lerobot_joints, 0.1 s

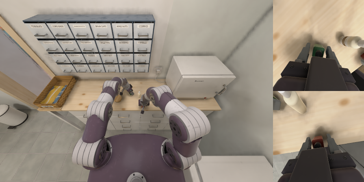R joints -20 23 72 61 -53 9 72, 475 -66 31, 34 -1 -94, -1 -100 1, 55. L joints -8 70 16 48 26 33 -64, 631 60 30, 21 -27 -94, -78 -63 1, 57. Torso joints 805. Base. Head 0 52. Camera 20 0 825, 62 0 -78, 0 -100 0
{"right_j1.pos": -20.3, "right_j2.pos": 23.1, "right_j3.pos": 71.8, "right_j4.pos": 61.0, "right_j5.pos": -52.6, "right_j6.pos": 9.2, "right_j7.pos": 71.8, "right_grip.pos": 58, "left_j1.pos": -7.5, "left_j2.pos": 69.9, "left_j3.pos": 16.5, "left_j4.pos": 48.5, "left_j5.pos": 25.6, "left_j6.pos": 33.3, "left_j7.pos": -63.8, "left_grip.pos": 60, "t1.pos": 805.1, "forward.pos": 0.0, "left.pos": 0.0, "turn_left.pos": 0.0, "pan.pos": 0.1, "tilt.pos": 51.5}

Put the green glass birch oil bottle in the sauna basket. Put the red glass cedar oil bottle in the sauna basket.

{"right_j1.pos": -20.3, "right_j2.pos": 23.7, "right_j3.pos": 73.4, "right_j4.pos": 58.8, "right_j5.pos": -53.4, "right_j6.pos": 9.1, "right_j7.pos": 72.5, "right_grip.pos": 58, "left_j1.pos": -7.5, "left_j2.pos": 70.6, "left_j3.pos": 16.6, "left_j4.pos": 48.0, "left_j5.pos": 26.0, "left_j6.pos": 32.8, "left_j7.pos": -64.2, "left_grip.pos": 60, "t1.pos": 805.2, "forward.pos": 0.0, "left.pos": 0.0, "turn_left.pos": 0.0, "pan.pos": 0.0, "tilt.pos": 51.5}
